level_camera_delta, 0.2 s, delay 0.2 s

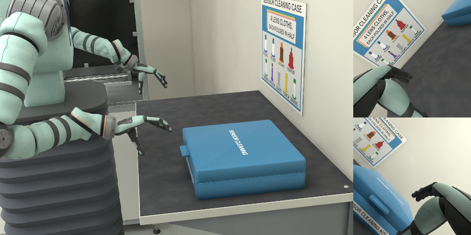R -89 454 1077, 64 77 7, 76 -64 8, 81, tips 13 -11 103, 18 88 105, 3 89 105. L -123 458 1603, 18 98 2, -98 18 -10, 81, tips 12 10 103, 18 -89 104, 4 -89 106. Base. Camera 591, -2 34 94, 100 7 0

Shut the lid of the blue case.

done
